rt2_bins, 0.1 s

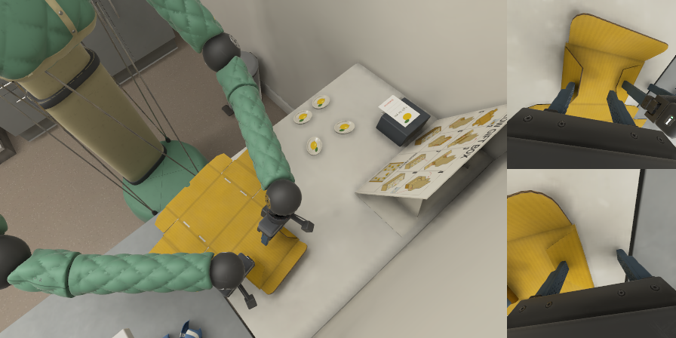R 801 -181 18, 0 4 -100, -9 -100 -4, 90. L 813 -24 66, -3 -25 -97, -8 -96 26, 60. Base. Camera 961 -179 967, -32 29 -90, 81 58 -10

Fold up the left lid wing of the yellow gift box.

0 128 128 128 128 128 128 46 128 124 123 121 128 128 115 128 128 128
